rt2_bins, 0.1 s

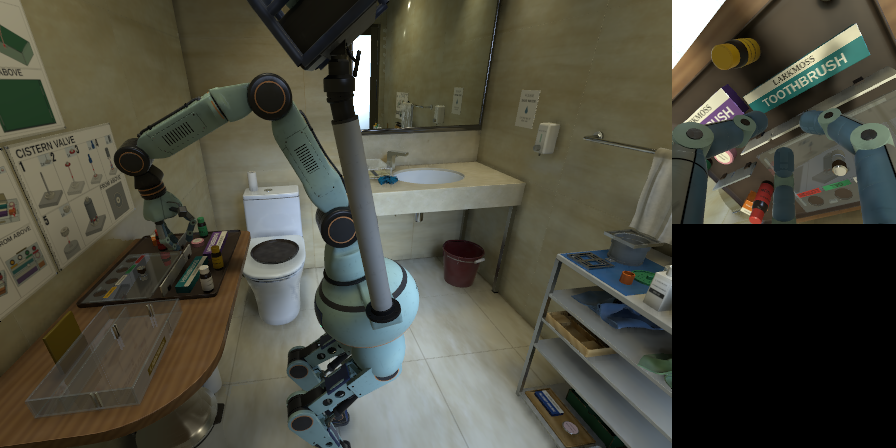R 410 -12 117, -14 -16 -98, 92 35 -19, 31, tips 0 -24 147, 20 12 147, -20 12 147. Base. Camera 72 838 516, -11 -90 -41, -99 13 -2

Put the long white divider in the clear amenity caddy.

0 136 125 131 136 121 109 200 128 128 128 128 128 128 128 128 128 128 128 128
